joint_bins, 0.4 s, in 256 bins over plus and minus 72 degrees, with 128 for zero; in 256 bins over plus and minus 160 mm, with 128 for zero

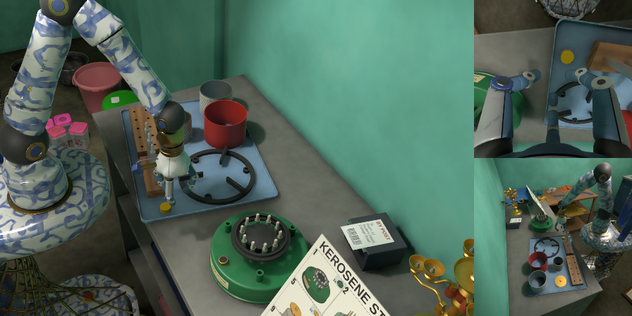R joints -32 24 -48 130 29 37 -105, 395 -60 100, 0 -1 -100, 37 93 -1, 45, tips 0 -30 147, 27 15 146, -26 15 146. Torso joints 572. Base. Camera 284 -960 1052, 22 70 -68, 96 -26 4

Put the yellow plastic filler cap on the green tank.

136 130 146 139 137 111 108 80 128 128 128 128 128 128 128 128 128 128 128 128 128
